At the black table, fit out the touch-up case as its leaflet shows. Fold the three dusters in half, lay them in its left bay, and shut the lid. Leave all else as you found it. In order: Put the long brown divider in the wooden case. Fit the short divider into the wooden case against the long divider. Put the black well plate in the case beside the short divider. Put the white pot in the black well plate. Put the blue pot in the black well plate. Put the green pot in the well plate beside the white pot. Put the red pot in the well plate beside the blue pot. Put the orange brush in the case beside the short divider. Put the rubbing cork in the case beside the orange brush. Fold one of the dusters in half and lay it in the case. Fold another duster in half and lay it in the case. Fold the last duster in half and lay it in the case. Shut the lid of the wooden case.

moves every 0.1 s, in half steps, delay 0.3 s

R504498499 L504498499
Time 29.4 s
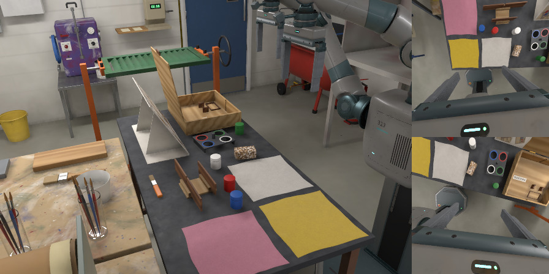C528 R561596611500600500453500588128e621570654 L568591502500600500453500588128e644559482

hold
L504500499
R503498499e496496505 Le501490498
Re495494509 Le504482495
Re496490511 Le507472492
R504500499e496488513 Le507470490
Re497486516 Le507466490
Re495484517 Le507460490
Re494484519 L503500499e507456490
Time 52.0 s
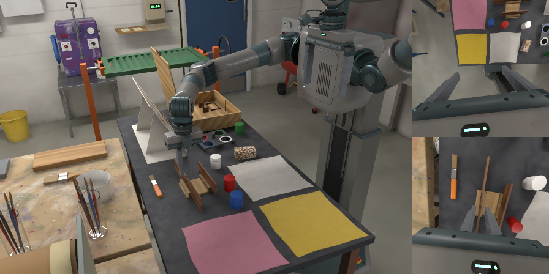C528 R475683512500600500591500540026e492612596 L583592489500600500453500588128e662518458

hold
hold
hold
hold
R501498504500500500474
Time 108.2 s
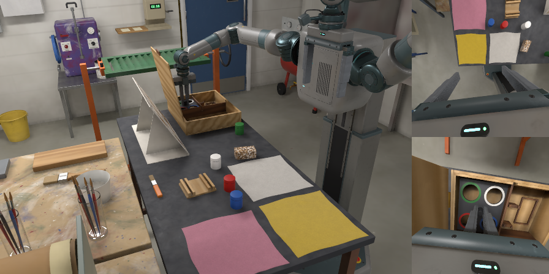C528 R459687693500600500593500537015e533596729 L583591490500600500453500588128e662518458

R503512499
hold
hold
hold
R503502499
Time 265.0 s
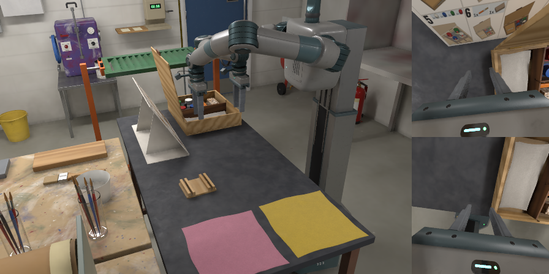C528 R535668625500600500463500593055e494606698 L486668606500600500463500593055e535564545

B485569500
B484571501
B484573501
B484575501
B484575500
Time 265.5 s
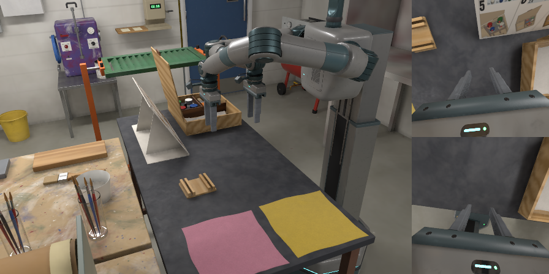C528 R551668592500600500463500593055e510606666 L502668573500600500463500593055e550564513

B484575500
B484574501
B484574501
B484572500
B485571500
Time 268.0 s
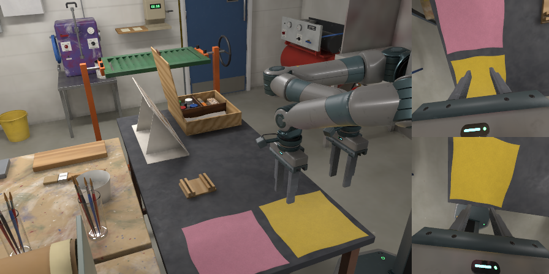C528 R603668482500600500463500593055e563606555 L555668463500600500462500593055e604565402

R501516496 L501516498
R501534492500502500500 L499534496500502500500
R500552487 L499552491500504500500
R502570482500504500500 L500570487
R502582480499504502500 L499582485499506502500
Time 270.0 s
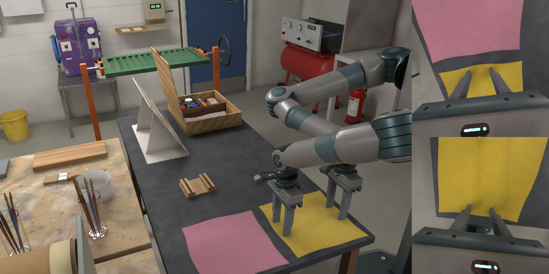C528 R603698477500600500465500594055e567626553 L555698459500600500465500594055e599584403

hold
hold
R502502501500500500493 L502502501501500498493
hold
hold
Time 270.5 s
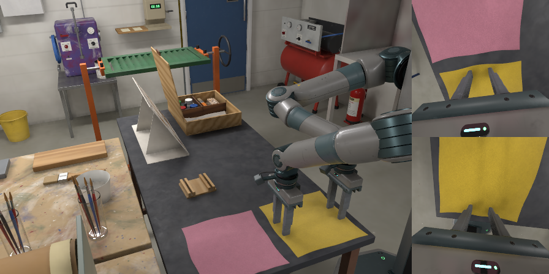C528 R603698477500600500465500594048e567626553 L554698459499600500465500594048e599584403

hold
hold
R502502501500500500492 L502502501500500500493
hold
hold
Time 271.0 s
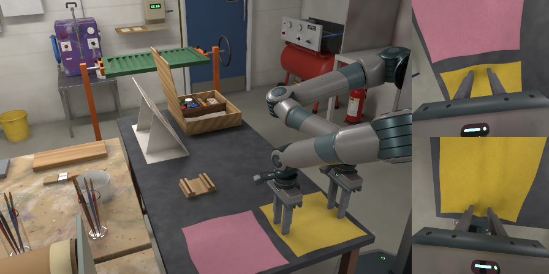C528 R603698477500600500465500594034e567626553 L554698459500600500465500594034e599584403

hold
R502502501500500500493 L504502501500500500493
hold
hold
hold
R502502501500500500493 L502502501500500500492
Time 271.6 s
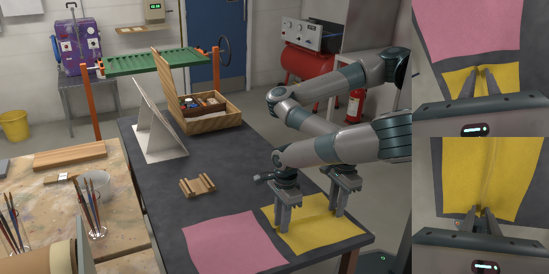C528 R603698477500600500465500594027e567626553 L554698459500600500465500594027e599584403

hold
R502502501500500500492 L503502499500500500493
hold
R502502501500500500494 L503502499500500500493
R502502501500500500494 L503502499500500500494
R502502501500500500495 L504502501500500500495
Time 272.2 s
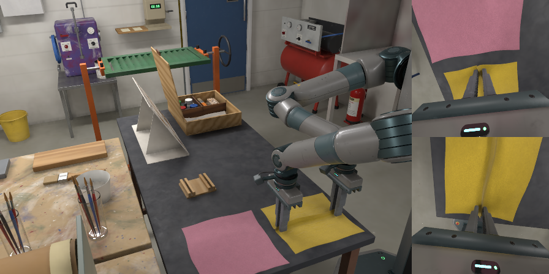C528 R603698477500600500465500594013e567626553 L554698459500600500465500594013e599584403

hold
hold
hold
hold
hold
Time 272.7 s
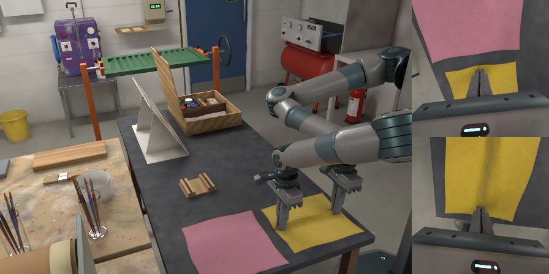C528 R603698477500600500465500594002e567626553 L554698459500600500465500594004e599584403

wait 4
R502494501 L502494501
R502484501 L502484501
R502470501 L502470501
R502456501 L504456501
R504450501 L504448501
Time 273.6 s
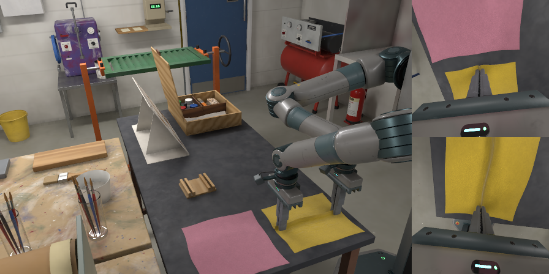C528 R603698477500600500465500594002e567626553 L554698459500600500465500594002e599584403

R504448501 L502446501e508466496
R502448501 L502446501
R502448501 L503448499
R502448501 L502448501
R502448501 L502448501
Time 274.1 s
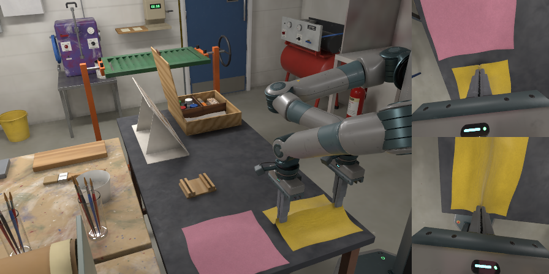C528 R603688477500600500465500594002e565620552 L555688459500600500465500594002e601577402

R502448501 L502448501
R502448501 L502448501
R502448501 L502448501
R502448501 L503446499
R503440503 L503440499e511466499
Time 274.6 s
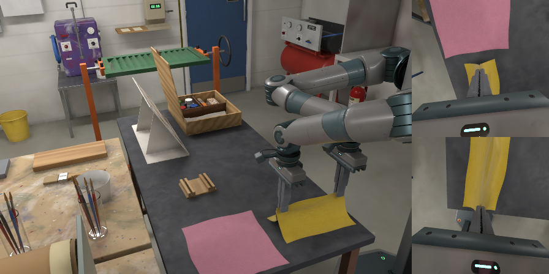C528 R603677477500600500465500594002e564612551 L555677459500600500465500594002e603570400

R503432503500498500500 L503432499500498500500
R503426503 L504424499
R501424504502496501500 L504422499500496500500
R501424504 L503424497
R501428503502496501500 L503428499500496500500
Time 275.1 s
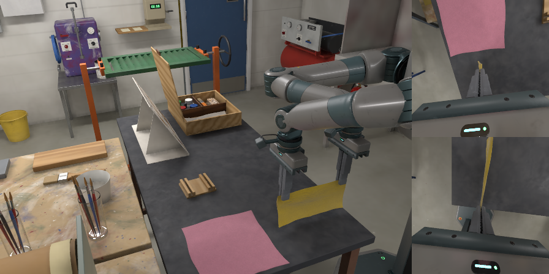C528 R603662477500600499465500594002e563604551 L555662459500600500465500594002e606562399

R501444503 L503444499
R501460503 L502460501
R501478503 L502478501
hold
hold
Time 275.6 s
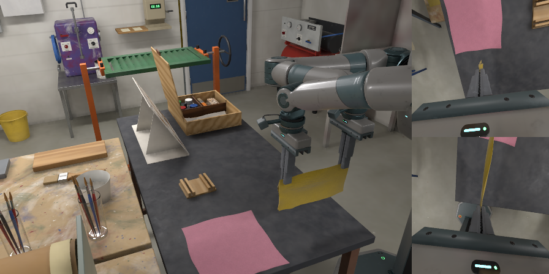C528 R603650478499600500463499593002e562594550 L555650458500600500463500593002e609556398

hold
hold
hold
hold
hold
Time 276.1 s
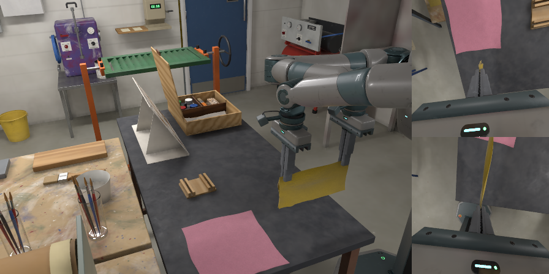C528 R603649478500600500463499593002e562593550 L555649458500600500463500593002e609555398

hold
hold
R503498503
hold
hold
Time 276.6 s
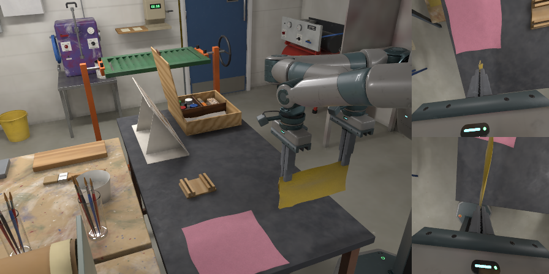C528 R603649478500600500463499593002e562593550 L555649458500600500463500593002e609555398

hold
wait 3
B500498500
B501494500
B503487500
B504481500
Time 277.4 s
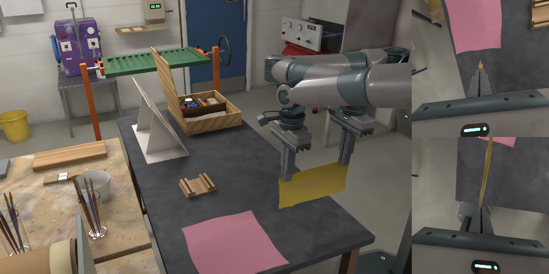C528 R603649478499600500463499593002e562593551 L555649458500600500463500593002e609555398

B505475500
R500500506498500499500 B506469500
L503498503 B507463500
B508459500
B509454500
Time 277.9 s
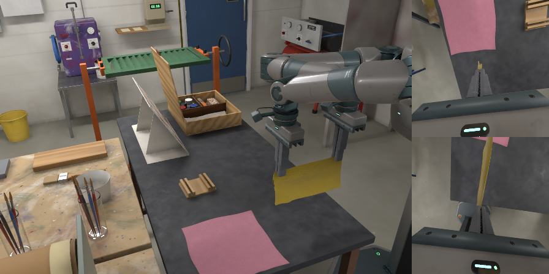C528 R598649490500600500463500593002e558593561 L549649470500600500463500593002e604555408

B510449500
B511444500
B512440500
B513437500
B513434500
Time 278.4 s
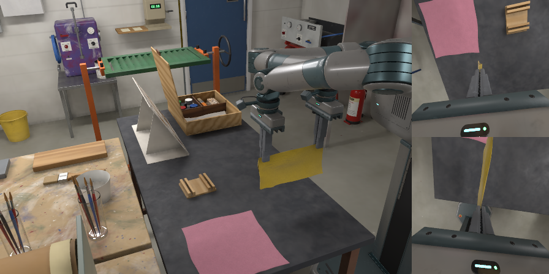C528 R587649514500600500463500593002e547593584 L539649494500600500463500593002e594555431

B514431500
B514428500
B515427500
B515426500
B515425500
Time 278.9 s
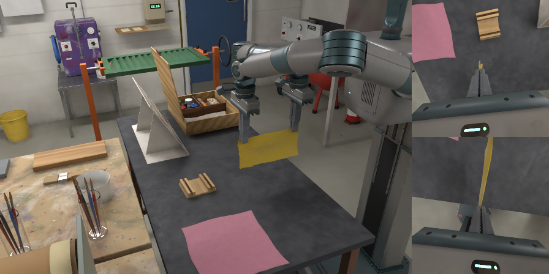C528 R571649547500600500463500593002e532593616 L523649527500600500463500593002e579555463

B514425500
B514425500
B515426500
B515427500
B514430499
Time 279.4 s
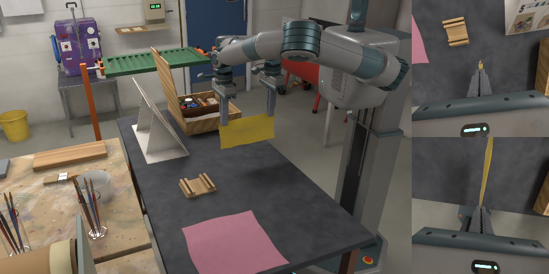C528 R554649584500600500463500593002e515593653 L506649564500600500463500593002e562555500

B513432500
B513435500
B512438500
B512441500
B511445500
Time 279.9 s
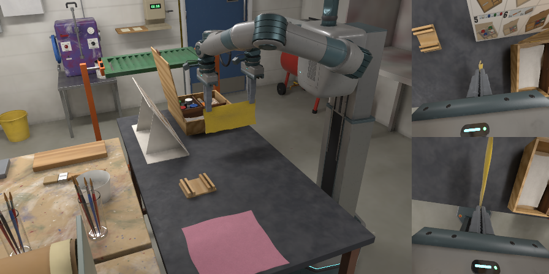C528 R540649614500600500463500593002e500593686 L492649594500600500463500593002e547555534

B510450500
B509455500
B508460500
B507466500
B505472500
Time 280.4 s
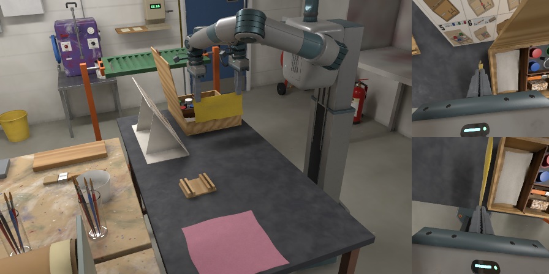C528 R528649640500600500463500593002e488593712 L480649620500600500463500593002e535555560

B504477500
B503483500
B503489500
hold
hold
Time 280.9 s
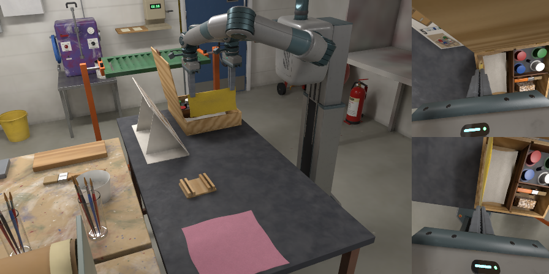C528 R522649653500600500463500593002e482593725 L474649634500600500463500593002e529555573

hold
hold
hold
hold
hold
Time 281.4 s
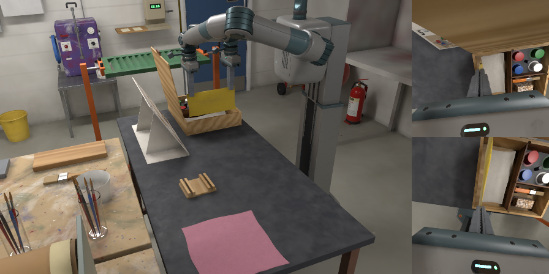C528 R522649654500600500463500593002e481593726 L474649634500600500463500593002e528555574

hold
hold
hold
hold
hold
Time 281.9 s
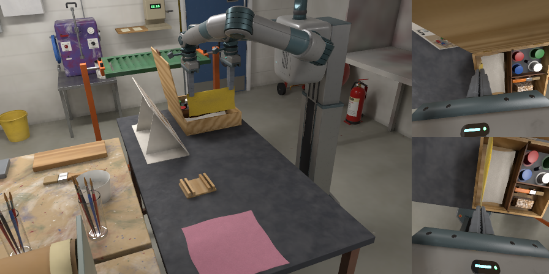C528 R522649654500600500463500593002e481593726 L474649634500600500463500593002e528555574

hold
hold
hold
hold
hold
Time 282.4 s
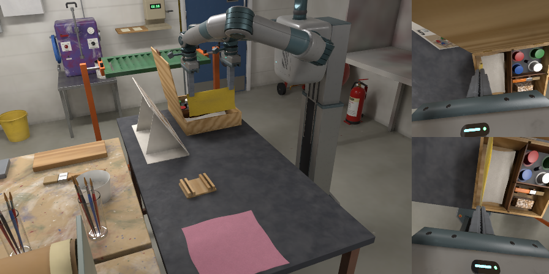C528 R522649654500600500463500593002e481593726 L474649634500600500463500593002e528555574

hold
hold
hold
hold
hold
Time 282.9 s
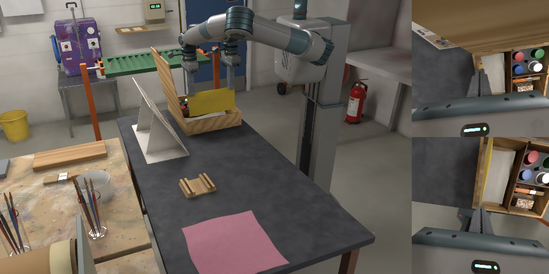C528 R522649654500600500463500593002e481593726 L474649634500600500463500593002e528555574

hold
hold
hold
R503506499 L503506499
R503516497 L503514497
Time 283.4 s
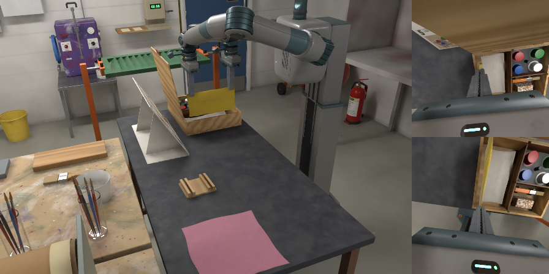C528 R522649654500600500463500593002e481593726 L474649634500600500463500593002e528555574

R504528495 L504528495
R503538490 L502538494
R503544490 L502546492
R503546490 L502546492
R502544492 L502544494
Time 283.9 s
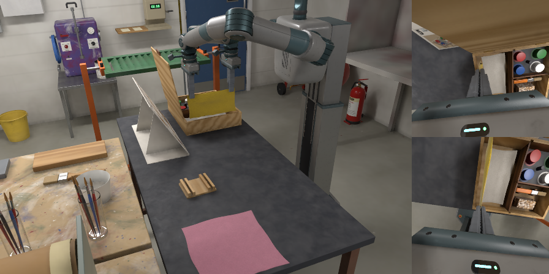C528 R522654653500600500463500593002e481596726 L474653633500600500463500593002e527558573

R501542498500502500500 L500542500
R499540504 L498540506
R496536511 L496536511e483520520
R494530519 L494530519e481518526
R492526525 L491524527e480518529
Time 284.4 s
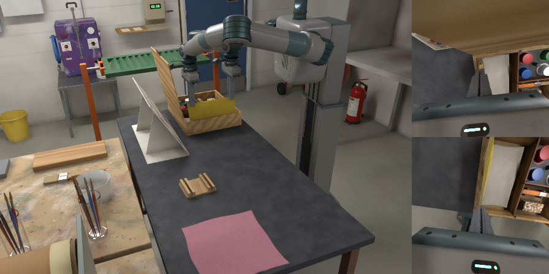C528 R522664652500600500463500593002e482603725 L473664632500600500463500593002e525563573

R492522531 L492520531
R492520533 L492520531
R490520532 L490520530
R490520530 L490520530
R490524530 L490524530
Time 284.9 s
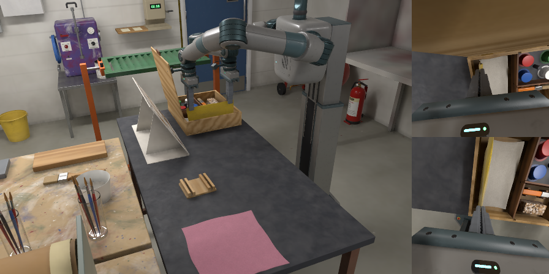C528 R520670657500600500463500593002e481608731 L471670638500600500463500593002e522567578

R491526529 L490526530
R491528529 L491528529
R491530529 L491530529
R491530529 L491530529
R491530529 L491530529
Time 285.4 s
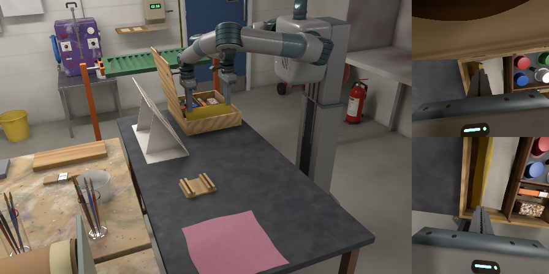C528 R517675663500600500463500593002e482611739 L469675644500600500463500593002e518571584

R491530529 L491530529
R491530529 L491530527
R493530529 L493532529
R491530529 L491530529
R491530529 L491530529
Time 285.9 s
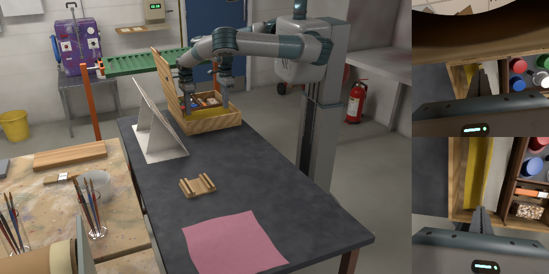C528 R515682669500600500463500593002e483616747 L467682650500600500463500593002e515577590

R491530529 L491530527
R491530529 L491530527
R491530527 L491528527
R493526523 L493524523
R495520517 L494518519
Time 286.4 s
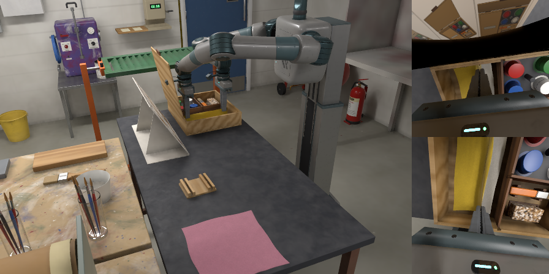C528 R512689675500600500464500593002e485619755 L464689656500600500463500593002e512583596

R499510510 L498512512
R501504504 Le496508513
hold
hold
L503498499
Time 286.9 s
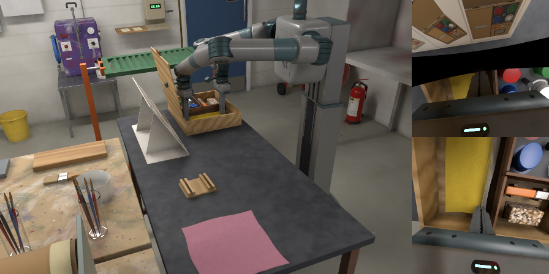C528 R511693679500600500463500593002e486621759 L463693660500600500463500593002e511587601

hold
hold
hold
R501498496 L503498497
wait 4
R503498499500500500518 L503498499500500500518
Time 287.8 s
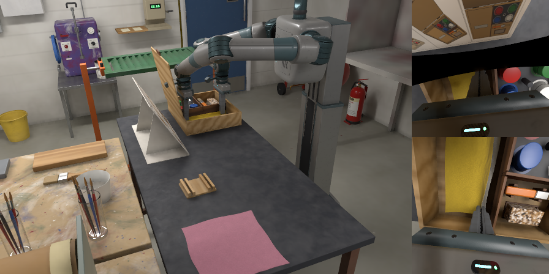C528 R511693679500600500463500593002e486621759 L463693660500600500463500593002e511586601

hold
hold
L503498499
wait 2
R502494501 L503494499
R502488501 L503488499
R502476501 L502476501
R502466501 L502466501
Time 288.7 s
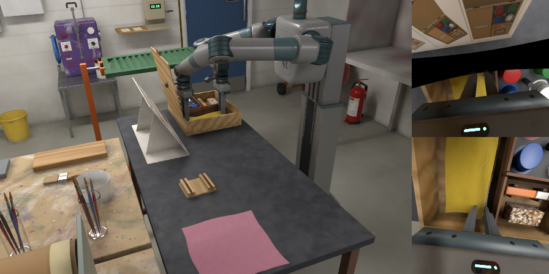C528 R511693678500600500463500593020e486621759 L463693659500600500463500593020e511586601

R503460499 L502458501
R503456499 L503456497
R505454491500500500504 L505454491500500500504
R510452482 L508452482
R515446467500500500506 L514444469500500500506
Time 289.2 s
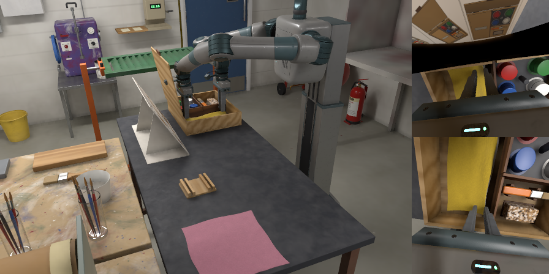C528 R511687679500600500464500593020e485617759 L463687660500600500463500593020e512582600

R522436452 L521436454
R527434435500500500506 L527434435500500500506e528448438
R534438421e483460402 L534438421e533448429
R538452409502500501504 L538450407501500498504
R541468398 L543468398
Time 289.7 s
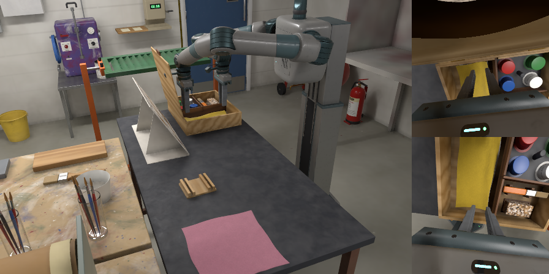C528 R513676673500600499464500593037e483610750 L465676654499600500463500593036e515573591

R545482393500500500504 L545482393501500498504
R546490389 L546490389
R546494391498500499504 L546494389498500499504e551490411
R546496391 L546496391e555492415
R545496393498498499504 L545496393498500499504e555494421
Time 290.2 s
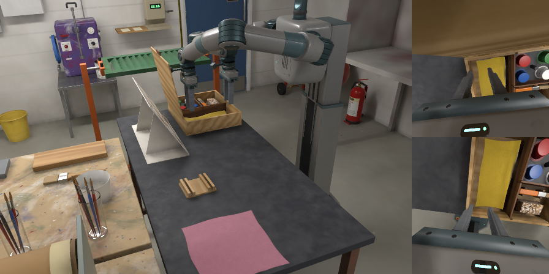C528 R521668653500600500464500593045e482606724 L473668634500600501463499593044e525566572

R544496394 L544494396e560500418
R541496404499500502500 L541496404e557502428
R534496419 L534496419e548504442
R528496440 L526496439498500499503e537504457
R517496461 L519496460e523504474
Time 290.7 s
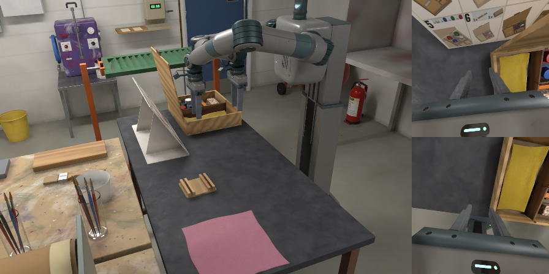C528 R530667629501600501463500593053e488605699 L482667610499600500463500593052e538564553

R511498478498500499503 L511496478e513504485
Le504504495
hold
hold
hold
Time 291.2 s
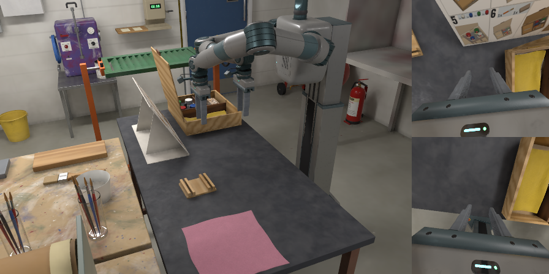C528 R535667618500600501463499593056e492605690 L487667599500600500463500593055e544564547

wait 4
R500498506 L501498504
L502498507
hold
hold
L501498503
hold
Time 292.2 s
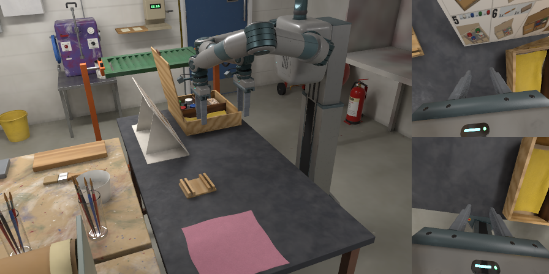C528 R535667618500600500463500593056e492605690 L487667599500600499463500593055e544564547

hold
B500501500
B500506500
B501513500
B501520500
B502527500
B502533499
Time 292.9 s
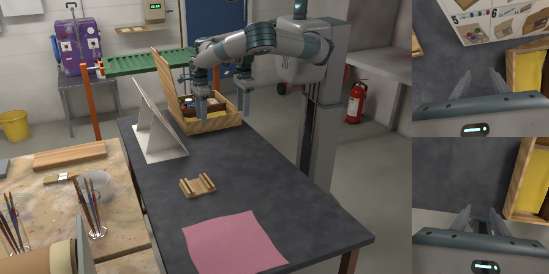C528 R535667617500600500463500593056e492605688 L487667597500600499463501593055e544564545

B503540499
B503546500
B503551500
B503555499
B504560499
